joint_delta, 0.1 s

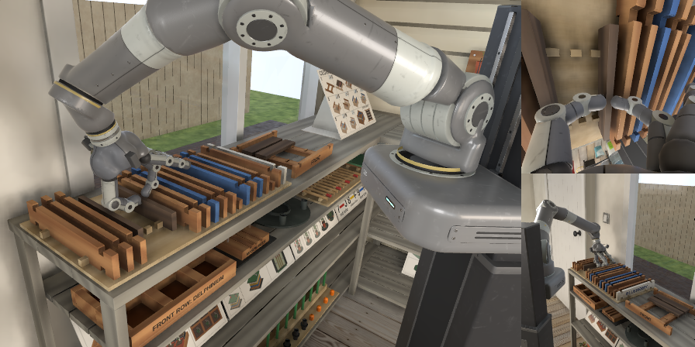R joints -26 65 -53 81 7 76 82, 628 -154 51, -26 -31 -91, -58 -70 40, 7, tips 0 -15 158, 30 125 157, 0 15 161, -30 125 157. Torso joints 791. Base. Camera 434 618 448, -9 -92 -39, -100 7 6

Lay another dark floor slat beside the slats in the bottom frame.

R500500500500500500500497t500501499i500498501m500495497r500498501 B500500500
